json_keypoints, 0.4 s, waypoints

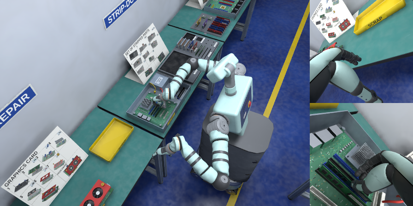R 541 138 62, 0 0 -100, 100 -3 0, 9, tips 13 28 105, 17 50 105, 4 50 105. L 318 489 113, 0 0 -100, -87 -50 0, 81, tips 13 10 103, 18 -89 104, 3 -90 105. Base. Camera -15 1029 1511, 32 -50 -80, -88 -47 -6
{"right": {"points": [540.9, 138.5, 182.1, 526.0, 138.6, 62.2, 555.4, 137.8, 62.1], "thumb": [12.7, 28.1, 104.6], "index": [17.4, 49.8, 105.3], "middle": [4.0, 50.4, 105.1]}, "left": {"points": [319.0, 488.5, 232.9, 275.0, 463.4, 113.1, 362.0, 513.8, 112.8], "thumb": [12.7, 10.3, 103.3], "index": [17.8, -89.1, 104.3], "middle": [3.4, -89.5, 105.2]}, "base": [0.0, 0.0, 0.000]}

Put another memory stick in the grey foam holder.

{"right": {"points": [540.7, 137.9, 159.3, 525.9, 138.1, 39.4, 555.1, 137.3, 39.3], "thumb": [12.7, 27.8, 104.6], "middle": [4.0, 50.9, 104.6]}, "left": {"points": [319.2, 488.6, 232.8, 275.2, 463.4, 112.9, 362.3, 513.8, 112.6]}, "base": [0.1, -0.2, 0.000]}
